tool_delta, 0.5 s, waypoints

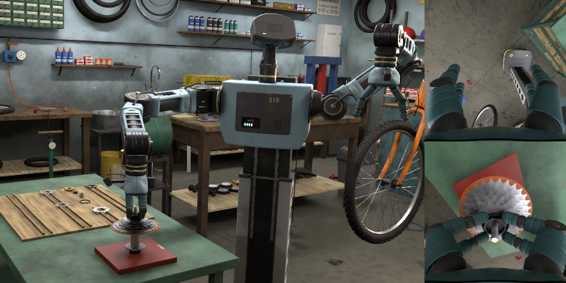R -201 477 1369, 0 100 -1, -19 1 98, 17, tips 19 -17 110, 19 17 109, -19 18 109, -19 -18 109. L 490 151 1423, 0 100 0, -97 0 24, 112, tips 19 66 131, 19 -66 131, -19 -66 131, -19 66 131. Base. Camera 595, 1 17 98, 100 -4 0

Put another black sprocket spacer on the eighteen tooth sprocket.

R500500504500500500513t500493500i500506500m500505500r500495500 L500500500 B500500500
